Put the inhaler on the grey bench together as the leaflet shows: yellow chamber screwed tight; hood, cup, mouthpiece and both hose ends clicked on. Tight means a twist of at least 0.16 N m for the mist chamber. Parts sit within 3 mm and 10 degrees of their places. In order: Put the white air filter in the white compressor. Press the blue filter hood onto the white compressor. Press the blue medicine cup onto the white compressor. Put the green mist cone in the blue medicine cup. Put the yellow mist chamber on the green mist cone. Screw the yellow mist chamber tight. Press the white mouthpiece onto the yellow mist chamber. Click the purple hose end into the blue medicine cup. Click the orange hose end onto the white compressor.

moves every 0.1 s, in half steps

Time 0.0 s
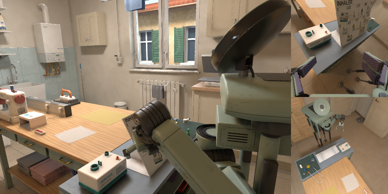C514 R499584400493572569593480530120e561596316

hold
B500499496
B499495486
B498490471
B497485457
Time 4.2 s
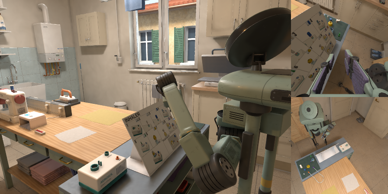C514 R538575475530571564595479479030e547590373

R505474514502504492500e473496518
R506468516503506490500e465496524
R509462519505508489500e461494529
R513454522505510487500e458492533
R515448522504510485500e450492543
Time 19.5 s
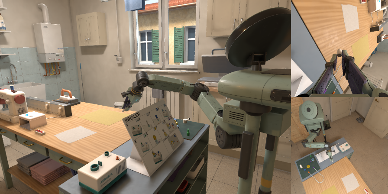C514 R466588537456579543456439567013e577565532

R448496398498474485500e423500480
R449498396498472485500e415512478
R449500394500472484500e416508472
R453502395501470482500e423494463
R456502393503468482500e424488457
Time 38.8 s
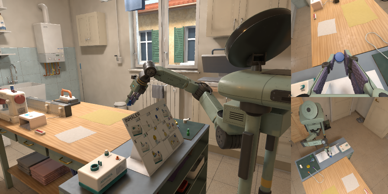C514 R472576530450580534571517568026e581565533

R425524416503484495500
R427526417503484495500
R429526417503484497500e422502475
R429526415503484497500
R428530413503484497500
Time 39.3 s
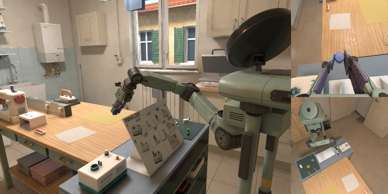C514 R453582508449581529562511578026e561564526

R430530411503484497500
R434530412503486497500
R436530413505488497500
R439532410505488497500
R444536405505490497500
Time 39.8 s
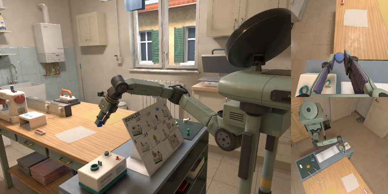C514 R436590485449582526552506585026e542564514

R457540404507496498500
R474542409509504498500
R515540427508516500500
R551538447507526504500e486496482
R577534468509532506500e501494498
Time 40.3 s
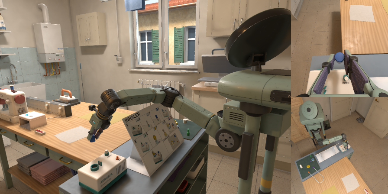C514 R433600465451581533557500582026e530564503

R582536478508534508500
R568536487507528506500
R550536492505520503500
R523530498502510501500
R508524500
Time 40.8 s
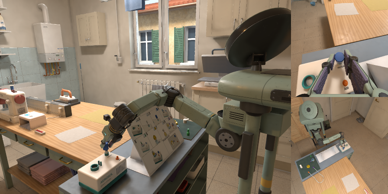C514 R449610460456575549574500567026e530563503

hold
R500504500
hold
hold
R500502500
R502506499
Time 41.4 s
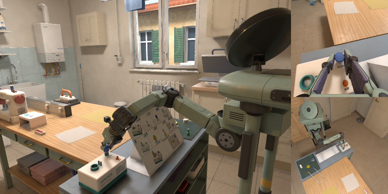C514 R450611460456575549574500567026e530564503

R502510499
R500512500
R500512500
R500512500
R500512500
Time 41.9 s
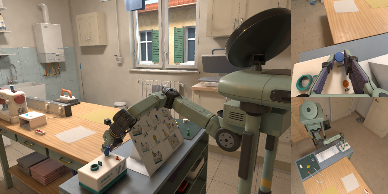C514 R450614460456575549574500567026e530565504

R500510500
R500512500
R500512500
R500512500
R500512500
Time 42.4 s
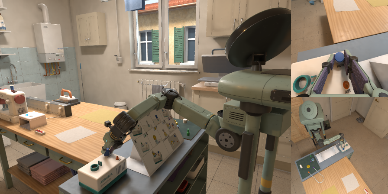C514 R450617460456575549574500567026e529567504

R500514500
R500520500
R500524500
R500528500
R498502499500500500500
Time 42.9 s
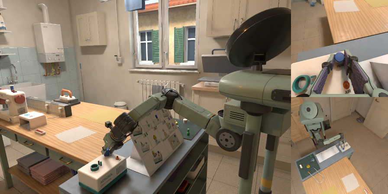C514 R450617460455574550574501567026e529567504

R498502499499500498500
hold
hold
hold
hold
R500500500499500498500
